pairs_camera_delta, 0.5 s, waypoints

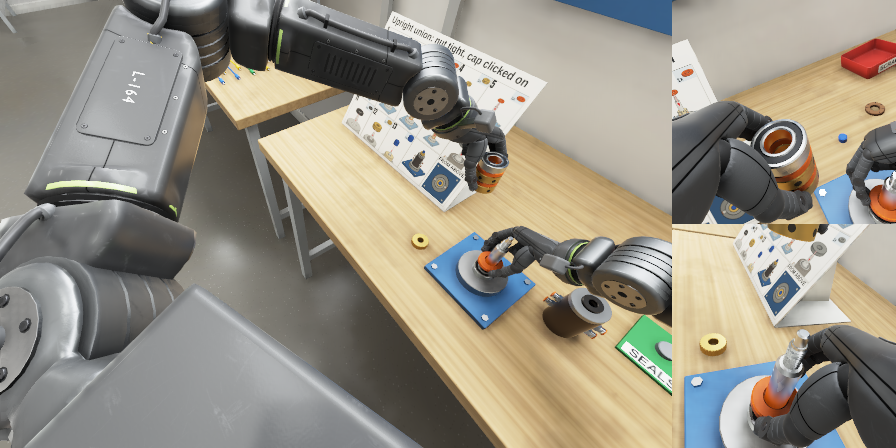R 284 65 525, -42 50 76, 13 -79 59, 36, tips 13 13 105, 20 61 105, 5 61 105, -9 35 47, -18 35 43. L 249 -77 488, 24 82 52, -83 45 -33, 35, tips 13 -15 104, 19 -62 106, 5 -61 106, -9 -36 47, -18 -35 43. Base. Camera 529, 0 -60 -80

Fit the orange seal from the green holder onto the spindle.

R: position x=+0 y=+10 z=+14 rotation rx=+0.1 ry=+0.1 rz=+0.0 grip=+7 thumb thumb_x=+0 thumb_y=-3 thumb_z=+0 index index_x=+0 index_y=+4 index_z=+0 middle middle_x=+0 middle_y=+4 middle_z=+0 ring ring_x=+0 ring_y=-1 ring_z=+0 little little_x=+0 little_y=+0 little_z=+0 | L: position x=+0 y=+0 z=-1 grip=-15 thumb thumb_x=+2 thumb_y=-21 thumb_z=-5 index index_x=-1 index_y=+12 index_z=-3 middle middle_x=+0 middle_y=+10 middle_z=-3 ring ring_x=+0 ring_y=+0 ring_z=+0 little little_x=+0 little_y=+0 little_z=+0 | base forward=+0 left=+0 turn_left=+0.0
